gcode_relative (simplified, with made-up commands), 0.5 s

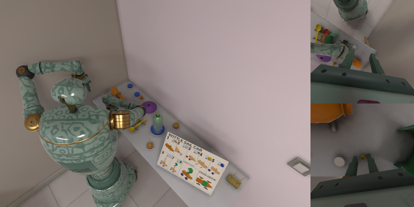R 425 -92 22, 12 -11 -99, -61 -79 1, 28. L 395 56 342, 1 0 -100, 50 87 0, 46. Base. Camera -511 -426 1230, 65 -2 -76, -3 -100 0

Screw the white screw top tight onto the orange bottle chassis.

T1 G91 G1 X43.6 Y13.4 Z42.7 A-7.6 B2.4 C18.8 S47.6
T2 G91 G1 X-30.7 Y12.0 Z2.3
